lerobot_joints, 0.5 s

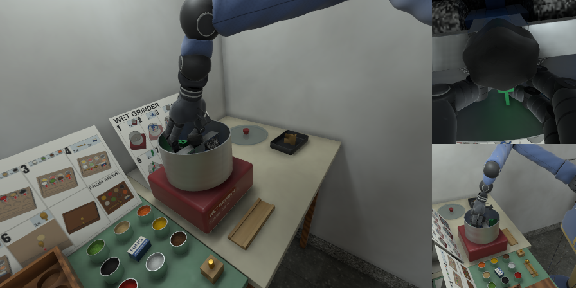R joints 114 37 -108 115 -66 0 69, 778 -107 984, 31 15 -94, -17 98 10, 13, tips 0 -19 176, 15 18 177, -15 16 177. Torso joints 604. Base. Camera 233 76 1303, 75 -42 -51, -53 -84 -9
{"j1.pos": 114.2, "j2.pos": 37.3, "j3.pos": -108.4, "j4.pos": 114.6, "j5.pos": -66.2, "j6.pos": -0.2, "j7.pos": 68.7, "grip.pos": 9, "thumb_x.pos": 0.0, "thumb_y.pos": -18.7, "thumb_z.pos": 175.5, "index_x.pos": 15.2, "index_y.pos": 17.8, "index_z.pos": 177.4, "middle_x.pos": -15.2, "middle_y.pos": 15.7, "middle_z.pos": 177.4, "t1.pos": 604.2, "forward.pos": 0.0, "left.pos": 0.0, "turn_left.pos": 0.0}

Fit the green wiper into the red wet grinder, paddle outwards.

{"j1.pos": 114.2, "j2.pos": 37.3, "j3.pos": -108.4, "j4.pos": 114.5, "j5.pos": -66.4, "j6.pos": 0.0, "j7.pos": 68.6, "grip.pos": 11, "thumb_x.pos": 0.0, "thumb_y.pos": -21.6, "thumb_z.pos": 175.9, "index_x.pos": 15.2, "index_y.pos": 20.2, "index_z.pos": 177.7, "middle_x.pos": -15.2, "middle_y.pos": 18.5, "middle_z.pos": 177.6, "t1.pos": 604.0, "forward.pos": 0.0, "left.pos": 0.0, "turn_left.pos": 0.0}
